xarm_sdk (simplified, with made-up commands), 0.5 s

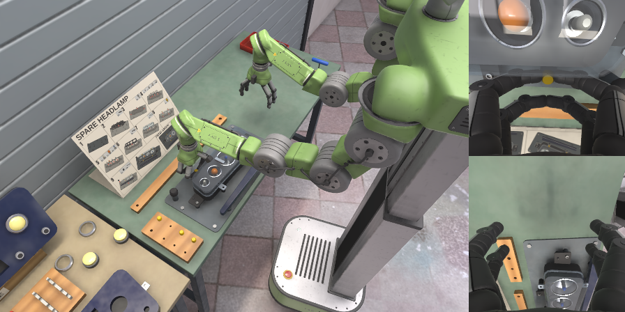R 466 -279 133, 0 1 -100, -97 25 0, 114, tips 19 -65 147, 18 65 147, -18 65 147, -18 -65 146. L 598 104 52, 0 0 -100, 20 98 0, 10, tips 19 14 130, 18 -12 130, -18 -6 129, -18 6 129. Base. Camera 215 751 1094, 20 -58 -79, -94 -33 0
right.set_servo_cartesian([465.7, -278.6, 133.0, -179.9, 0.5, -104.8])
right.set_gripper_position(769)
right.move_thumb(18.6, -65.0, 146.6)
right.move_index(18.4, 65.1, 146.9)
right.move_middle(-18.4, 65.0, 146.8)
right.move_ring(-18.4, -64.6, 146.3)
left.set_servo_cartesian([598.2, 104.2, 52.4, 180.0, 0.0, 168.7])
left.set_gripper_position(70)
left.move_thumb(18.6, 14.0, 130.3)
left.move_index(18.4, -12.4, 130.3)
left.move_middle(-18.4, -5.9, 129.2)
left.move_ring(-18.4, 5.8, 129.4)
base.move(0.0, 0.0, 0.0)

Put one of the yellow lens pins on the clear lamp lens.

right.set_servo_cartesian([465.8, -278.5, 133.0, -179.9, 0.4, -104.8])
right.set_gripper_position(771)
right.move_thumb(18.8, -65.7, 146.7)
right.move_index(18.4, 65.1, 146.6)
right.move_middle(-18.4, 65.4, 147.0)
right.move_ring(-18.4, -64.7, 146.3)
left.set_servo_cartesian([598.1, 104.3, 52.0, 179.9, 0.0, 168.7])
left.set_gripper_position(126)
left.move_thumb(18.6, 19.6, 130.6)
left.move_index(18.4, -18.0, 130.6)
left.move_middle(-18.4, -11.9, 129.8)
left.move_ring(-18.4, 11.8, 130.0)
